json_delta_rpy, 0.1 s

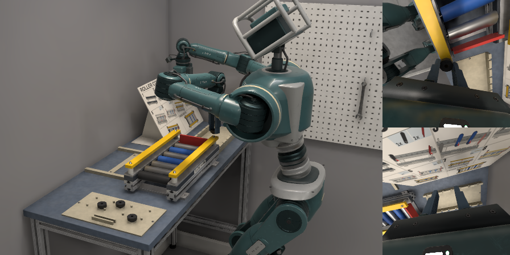R 540 -342 1019, 0 -1 -100, -2 -100 1, 38. L 291 -109 942, -1 0 -100, 83 -55 -1, 29. Base. Camera -318 1537 1586, 37 -86 -34, -92 -40 1

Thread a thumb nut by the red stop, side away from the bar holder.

{"left": {"grip": 0.00}}
